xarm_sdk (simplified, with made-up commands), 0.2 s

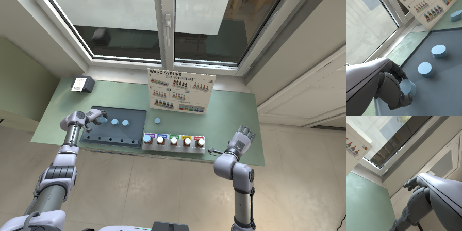R 390 -304 244, 37 -38 -85, 75 -42 52, 96, tips 15 -12 123, 26 105 124, 5 106 125, -16 106 122, -40 102 103. L 470 526 48, 0 0 -100, -94 33 0, 34, tips 15 -22 124, 23 -71 125, 5 -71 125, -11 -40 58, -27 -38 54. Base. Camera 216 6 916, 36 4 -93, 10 -99 0
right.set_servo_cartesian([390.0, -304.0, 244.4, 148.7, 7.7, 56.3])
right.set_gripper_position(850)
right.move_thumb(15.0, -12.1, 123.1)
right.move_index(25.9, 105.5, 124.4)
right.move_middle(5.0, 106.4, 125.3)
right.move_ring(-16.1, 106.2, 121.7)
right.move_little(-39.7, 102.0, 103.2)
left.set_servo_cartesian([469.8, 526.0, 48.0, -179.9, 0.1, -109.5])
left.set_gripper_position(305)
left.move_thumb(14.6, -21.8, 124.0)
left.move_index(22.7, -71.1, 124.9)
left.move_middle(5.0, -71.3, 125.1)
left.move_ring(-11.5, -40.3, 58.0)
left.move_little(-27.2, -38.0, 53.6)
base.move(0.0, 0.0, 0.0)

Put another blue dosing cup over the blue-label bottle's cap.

right.set_servo_cartesian([389.8, -303.9, 244.4, 148.7, 7.7, 56.3])
right.move_thumb(15.0, -12.0, 123.1)
right.move_index(25.9, 105.4, 124.4)
right.move_ring(-16.1, 106.2, 121.8)
left.set_servo_cartesian([462.8, 505.2, 89.0, -179.9, 0.1, -109.0])
left.set_gripper_position(174)
left.move_thumb(15.9, -35.2, 121.1)
left.move_index(21.7, -64.2, 123.3)
left.move_middle(5.0, -64.2, 123.1)
left.move_ring(-11.4, -41.1, 56.5)
left.move_little(-27.2, -38.8, 52.5)
base.move(-0.3, -0.2, 0.0)
